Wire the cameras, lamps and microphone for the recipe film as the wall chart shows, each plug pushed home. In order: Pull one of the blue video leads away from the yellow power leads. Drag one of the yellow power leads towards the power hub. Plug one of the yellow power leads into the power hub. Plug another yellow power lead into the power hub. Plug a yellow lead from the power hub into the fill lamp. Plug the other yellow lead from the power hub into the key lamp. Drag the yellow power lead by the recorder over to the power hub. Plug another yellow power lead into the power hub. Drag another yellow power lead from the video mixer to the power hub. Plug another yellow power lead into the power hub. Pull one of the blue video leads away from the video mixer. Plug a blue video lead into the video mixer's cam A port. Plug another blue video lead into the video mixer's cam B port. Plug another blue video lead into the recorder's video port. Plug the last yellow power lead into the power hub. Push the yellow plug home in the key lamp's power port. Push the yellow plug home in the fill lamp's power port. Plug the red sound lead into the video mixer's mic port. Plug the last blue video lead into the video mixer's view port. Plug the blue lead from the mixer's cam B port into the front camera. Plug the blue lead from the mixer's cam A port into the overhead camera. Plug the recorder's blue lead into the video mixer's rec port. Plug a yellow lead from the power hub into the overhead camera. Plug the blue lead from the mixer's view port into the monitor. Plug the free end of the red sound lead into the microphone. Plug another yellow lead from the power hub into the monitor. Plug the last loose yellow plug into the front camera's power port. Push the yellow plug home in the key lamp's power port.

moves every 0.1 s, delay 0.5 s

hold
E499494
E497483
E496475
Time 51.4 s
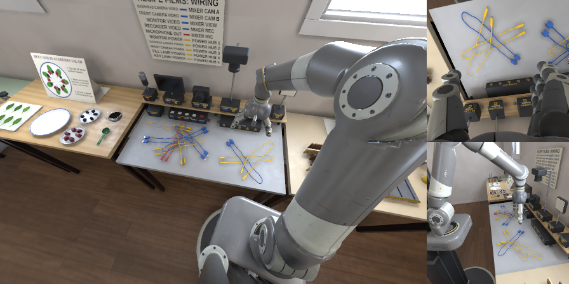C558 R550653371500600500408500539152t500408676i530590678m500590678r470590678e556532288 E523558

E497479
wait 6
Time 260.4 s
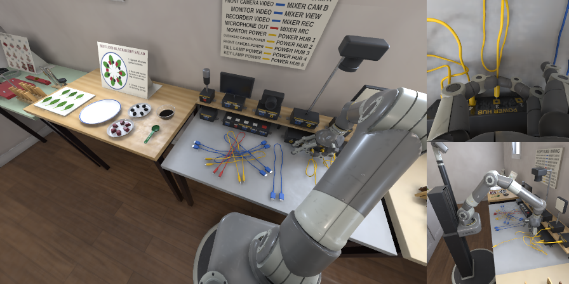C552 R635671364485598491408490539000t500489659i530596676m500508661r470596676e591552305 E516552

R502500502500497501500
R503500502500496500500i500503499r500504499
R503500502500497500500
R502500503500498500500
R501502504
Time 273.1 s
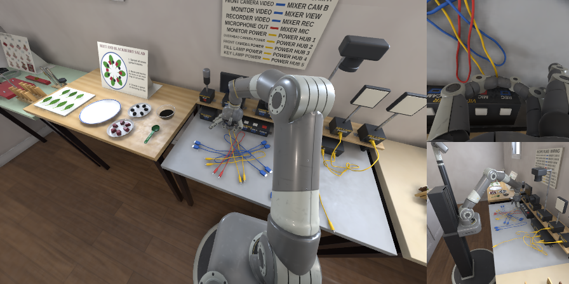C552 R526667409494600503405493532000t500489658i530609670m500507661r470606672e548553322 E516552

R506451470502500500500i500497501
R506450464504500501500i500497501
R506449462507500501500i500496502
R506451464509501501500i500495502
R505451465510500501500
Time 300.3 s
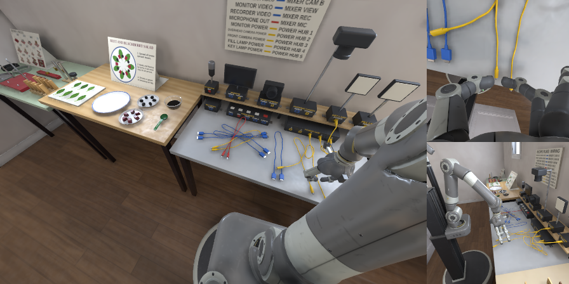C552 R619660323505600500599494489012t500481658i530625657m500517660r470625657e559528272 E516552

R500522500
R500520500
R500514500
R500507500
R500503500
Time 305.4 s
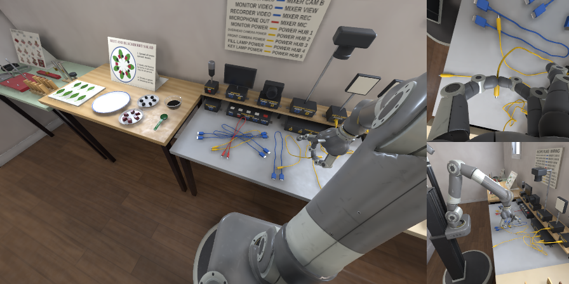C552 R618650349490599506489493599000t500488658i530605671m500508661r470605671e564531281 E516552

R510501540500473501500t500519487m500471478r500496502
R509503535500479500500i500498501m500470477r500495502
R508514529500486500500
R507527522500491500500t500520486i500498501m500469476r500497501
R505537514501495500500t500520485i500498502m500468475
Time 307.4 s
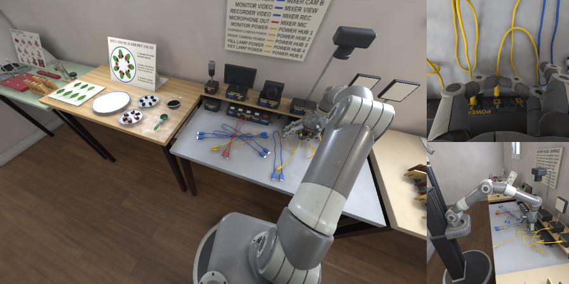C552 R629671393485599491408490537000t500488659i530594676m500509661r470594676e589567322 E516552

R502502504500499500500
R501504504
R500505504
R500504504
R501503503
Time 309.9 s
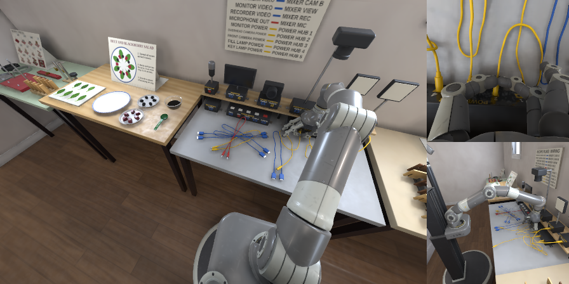C552 R632672400486598488404490525000t500488659i530594676m500508662r470594676e592576328 E516552

R498498501
R497499500
R497499499
R497499498
hold
hold
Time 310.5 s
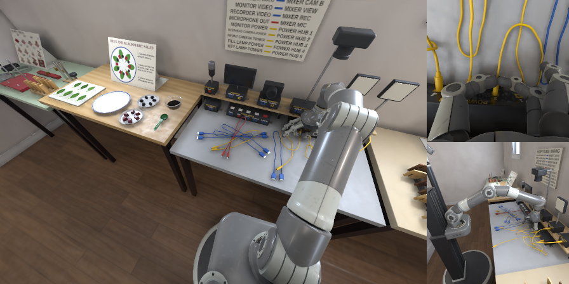C552 R631672399487599489404490525000t500488659i530594676m500508662r470594676e591575327 E516552

hold
R498499501
R499499504
R499499505
R500499506
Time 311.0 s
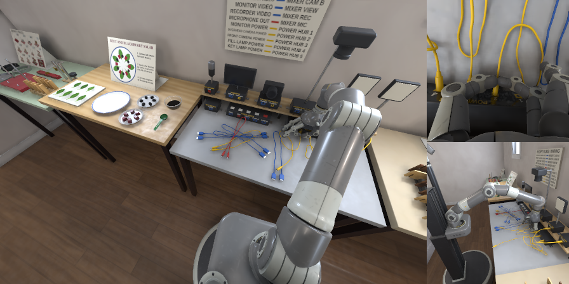C552 R631672398487599489404490524000t500488659i530594676m500508662r470594676e591574325 E516552

R499499504
R498499501t500523483i500501500m500466471
Rt500516487i500508497m500474479r500508496
R498499501t500504495i500519490m500492492r500517491
Rt500494499i500523486m500507498r500523486
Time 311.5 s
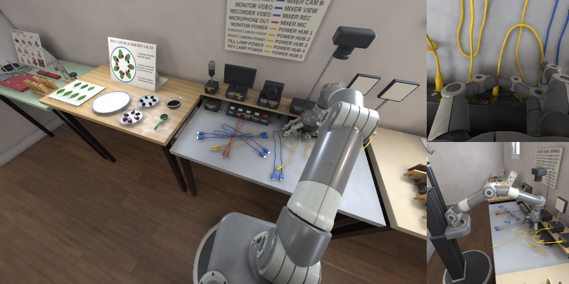C552 R631672399487598489404490525000t500488659i530594676m500508662r470594676e591575326 E516552

Rt500493499i500519487m500509498
Rt500493499i500515489m500510499r500514490
Rm500506500r500509493
Rm500502501r500507495
R500499499t500499500m500499501
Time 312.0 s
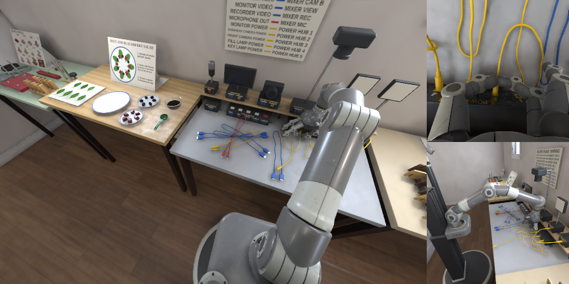C552 R631672399487599489404490524000t500488659i530602673m500508662r470601673e591575326 E516552

R499495498t500501500
R498490496m500499500
R496484489e492483493
R493482482
R491487479
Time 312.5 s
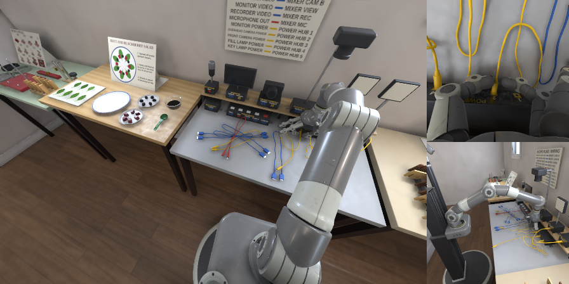C552 R631672399487599489403490524014t500480658i530624657m500518659r470623658e591574326 E516552

R492495479
R494499484
R496499490
hold
R499500499
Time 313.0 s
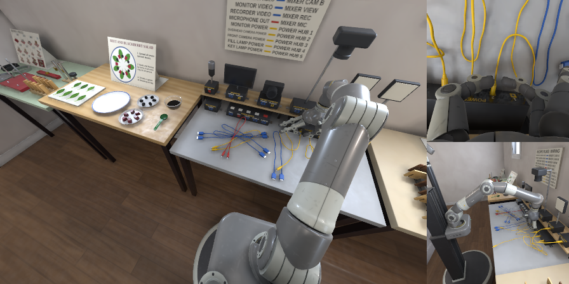C552 R629666394487599489403490524012t500481658i530625657m500517660r470625657e588567322 E516552

hold
R500500500
hold
R500497500
R498494500
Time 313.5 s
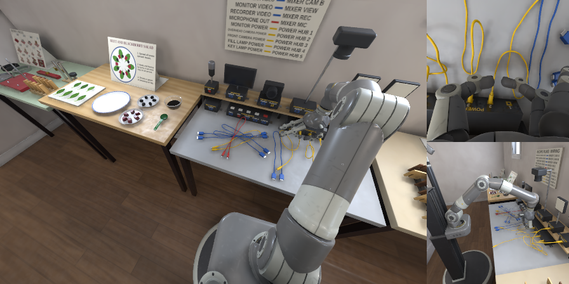C552 R626664387487599489403490524012t500481657i530625657m500517660r470625657e586559317 E516552

R490490502500504500500
R479489506501509499500
R459492511503517498500
R440497514504525497500
R431499516504529496500
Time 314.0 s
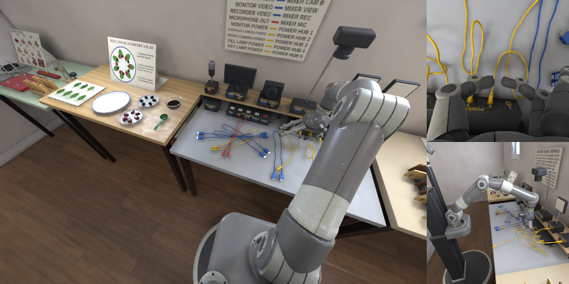C552 R626663387487599489403490524012t500481657i530625657m500517660r470625657e585559317 E516552

R429499517504530496500
R432500516503529496500
R438500515502526496500
R456500511502518497500
R476499506502509499500
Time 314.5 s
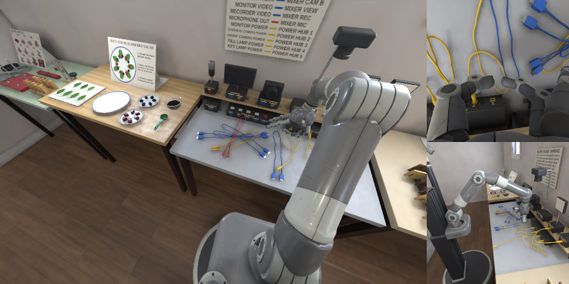C552 R600660394490599499418492557012t500481658i530625657m500517660r470625657e570549313 E516552

R493500501501504500500
R499500500
hold
hold
R501502500
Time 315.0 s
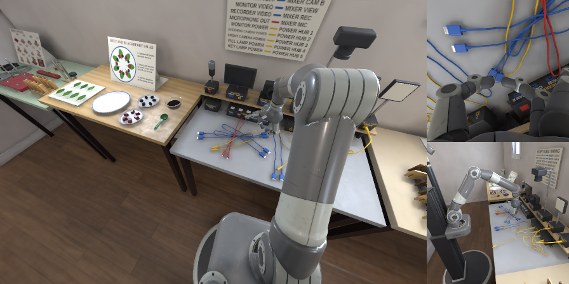C552 R574660400497600506446494584012t500481657i530625657m500517660r470625657e555545312 E516552

R500506499500499500500e498502503
R501513498e499504506
R501519498500499501500e502506507
R502522498500498501500
R502523499
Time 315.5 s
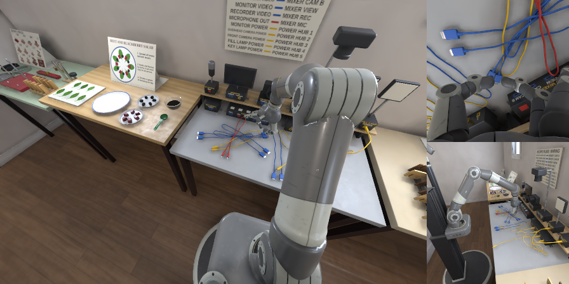C552 R572660401497600506448493585012t500481657i530625657m500517660r470625657e553545312 E516552

R500522499
R499520500
R500514500
R500508500
hold
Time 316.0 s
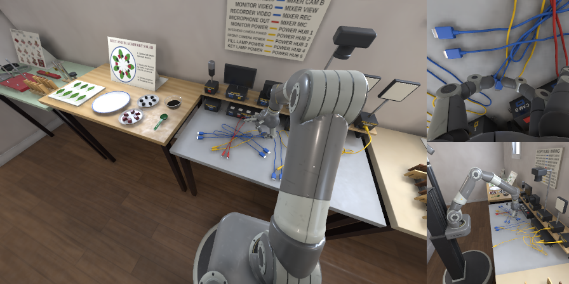C552 R573669400496600506446493584012t500481657i530625657m500517660r470625657e554547314 E516552

hold
hold
Rt500504500m500497501
hold
Rt500504500m500496501
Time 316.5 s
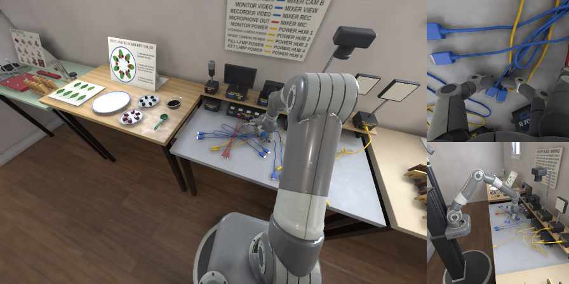C552 R573677400496600506446493584011t500481657i530625657m500516659r470625657e555550318 E516552

Rt500504500m500496500
Rt500504500m500496500
Rt500504500m500496500
Rt500504500m500496500
Rt500499500m500496500
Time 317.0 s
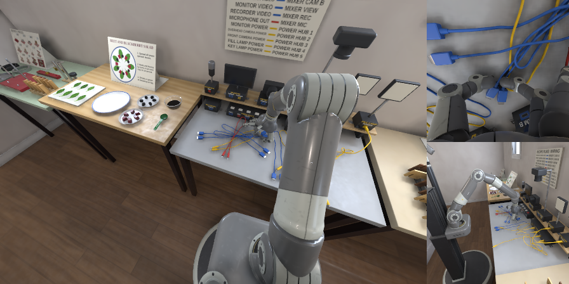C552 R573677400496600506446492584006t500484658i530625657m500513659r470625657e555550318 E516552

R501499499t500502499i500498501m500495498r500498502
R501496499t500503498i500497502r500497503
R500490499i500496504
R500483500i500496504m500496498r500497502
R500482500t500504498i500495504m500495497r500497502
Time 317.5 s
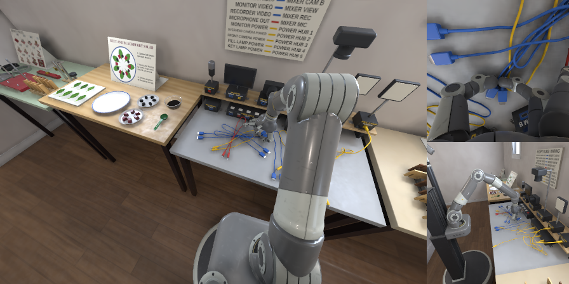C552 R573677400496600506446492584000t500488658i530625657m500510660r470625657e555550318 E516552

R500487500m500494497r500497502
R500492501t500505497m500493496r500493505
Ri500495503r500493505
Rt500506497i500495504m500492496r500493505
Ri500495504m500491495r500495503
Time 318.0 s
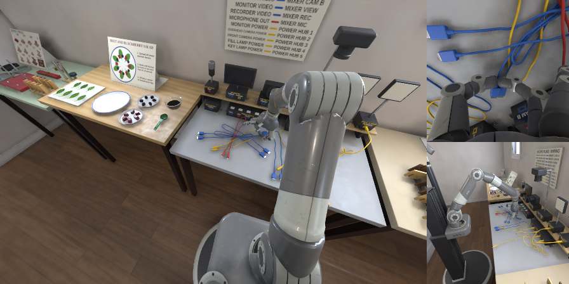C552 R573671400496600506446492584000t500488658i530621661m500509660r470621660e555548316 E516552

Rt500507496i500496503m500490494r500497502
Rm500489494r500497502
Rt500507495i500497501
Rt500508495i500498501m500488493
Rm500487493r500498501
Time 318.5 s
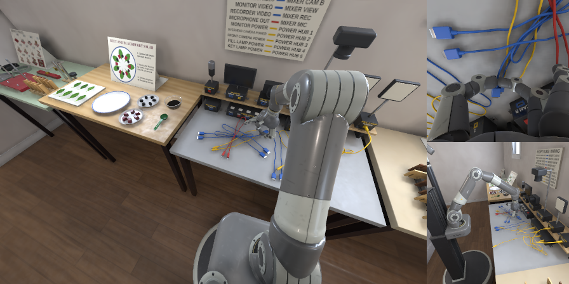C552 R573669400496600506446493584000t500489658i530613666m500508660r470613666e554547315 E516552

R500499500t500509495i500499501m500486492
R500497500t500509494r500498501
R500495499t500510494m500485491r500499501
R499493498500502500500t500511493i500499501m500484490
R497494496500506500500i500499501r500499501
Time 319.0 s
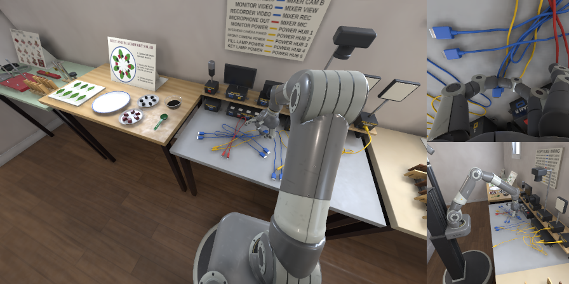C552 R573669400496600506446493584000t500489658i530609669m500508660r470609668e554547315 E516552

R494496493500512501500t500512493i500498501m500483489
R490498488501519501500t500512492m500482488r500499501
R485500483502526500500m500481488
R481500480502532500500t500513491
R479499478502536500500m500480487
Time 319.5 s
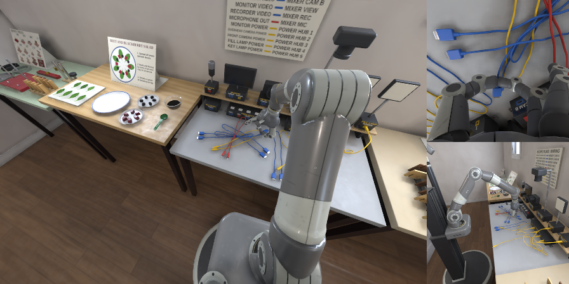C552 R572666399496600506448493585000t500489658i530608670m500508660r470607670e554546314 E516552

R479500477502537500500t500514491m500479486r500499500
R478500476502537500500i500499500
R479500478502537499500t500515490i500499501m500478485r500498501
R480500479502536499500i500499501m500477484e473494483
R480500479501535498500t500515489i500499501r500498501e473496485
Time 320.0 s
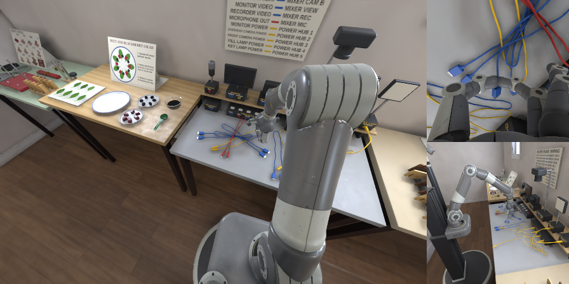C552 R564666390500599511501489599000t500489658i530606671m500508660r470606671e545539304 E516552

R479499479501535498500t500516489i500498501m500476483e476498485
R480500479501535498500i500498501m500475483r500498501
R481500480500533498500t500517488i500498501m500475482
R482501482500531498500i500498501m500474481r500498501
R486502486500525498500t500518487i500498501m500473480
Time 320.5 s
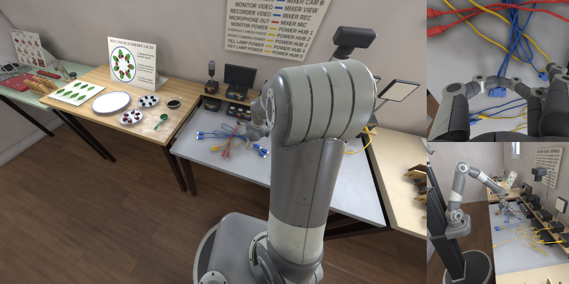C552 R554666378508599513560485579000t500490658i530605671m500508660r470605671e534536295 E516552

R490504489499518498500i500498501r500498501
R494513494499511499500i500498501m500472479r500498501
R497522497500505499500t500519486i500498501r500498501
R499522499500502500500i500497501m500471478r500498501
R499516499m500471477r500498501
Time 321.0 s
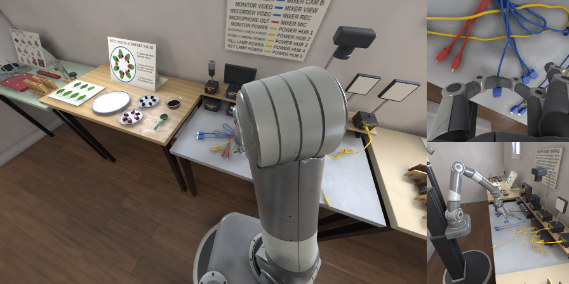C552 R543666367518598506594481528000t500490658i530602673m500508660r470602673e522535288 E516552

R500508500t500520485i500498501m500470477r500498501
R500502500i500499501m500469476r500497501
Rt500521484i500498501m500469475r500497501
Rr500498501
Ri500498501m500468474r500499501
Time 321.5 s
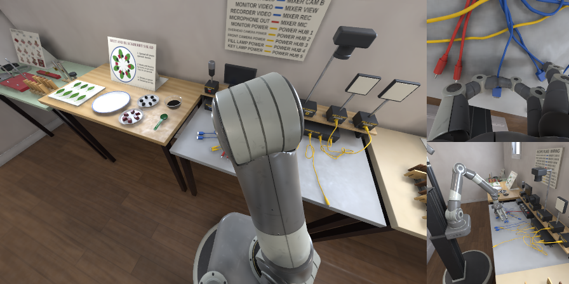C552 R541675365520598502597480513000t500490658i530599674m500508660r470600674e515539291 E516552

Ri500498501r500499501
Ri500499501m500469475
Rt500514489i500507497m500477483r500507497
Rt500501496i500517491m500495494r500517491
Rt500491499i500521487m500509500r500526483
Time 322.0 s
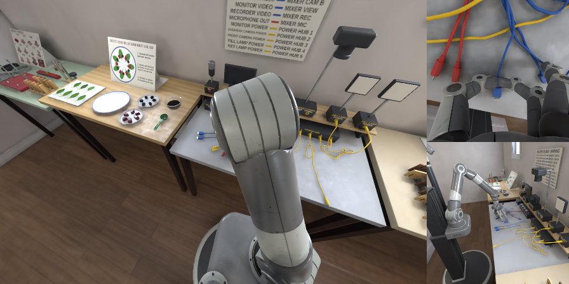C552 R541676365520598503597480514000t500490658i530596675m500508660r470596675e515540293 E516552

Rt500489499m500512500r500521485
Rt500489500i500514489m500513501
Rt500494501i500510492m500507501r500507494
Rt500498501m500501501
R500499500m500499500
R500492500t500501500
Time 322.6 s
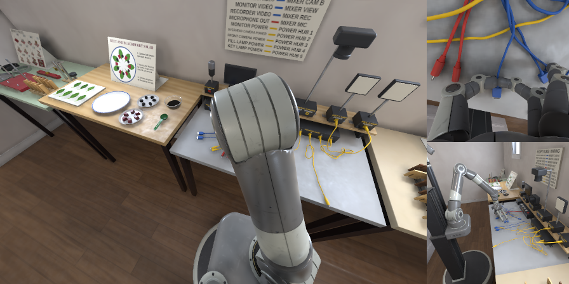C552 R541676365520598503597480514001t500486657i530612667m500510659r470615665e515540293 E516552

R500482500500500501500
R501471500500500502500
R502465500499500502500
R500470499
R500479500499500501500
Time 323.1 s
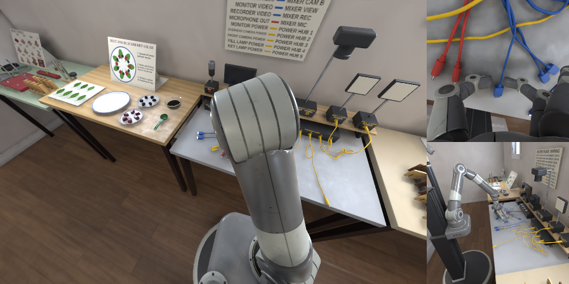C552 R541676365520598503597480514018t500478658i530624657m500519660r470624657e515539293 E516552

R500489501
hold
hold
hold
hold
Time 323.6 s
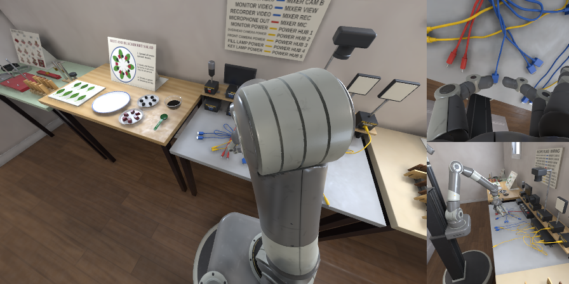C552 R541661365517598503598483514016t500479658i530624657m500519660r470625657e522534284 E516552

hold
Re506498500
Re511497501
Re511497501
Re511498501
hold
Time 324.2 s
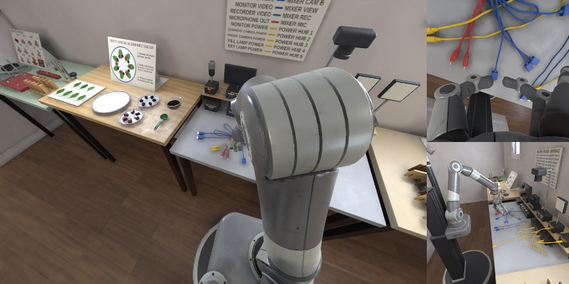C552 R541658365517599502598483514016t500479658i530624657m500519660r470625657e523533283 E516552

Re507498500
hold
hold
hold
R501500501500499500500
